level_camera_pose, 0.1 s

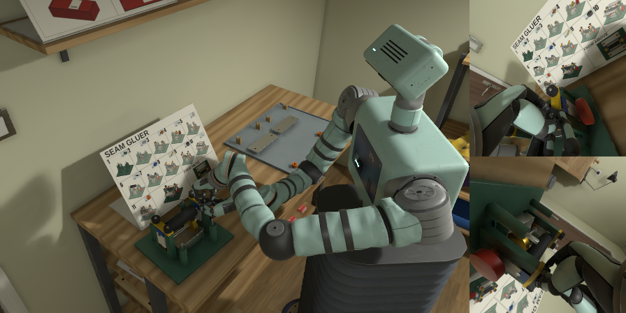R -95 843 856, -70 25 67, -69 0 -73, 10, tips 12 24 104, 13 55 105, 6 37 53. L -98 838 856, 0 100 0, 96 0 -27, 9, tips 17 -24 104, 13 -55 105, 5 -38 53. Base. Camera 992, 0 61 79, 100 0 0
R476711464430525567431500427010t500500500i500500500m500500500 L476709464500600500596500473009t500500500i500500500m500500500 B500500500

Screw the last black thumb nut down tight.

R476711464430525567431500428000t506536480i508464479m500500501 L476709464500600500596500473000t498465482i508536480m500500501
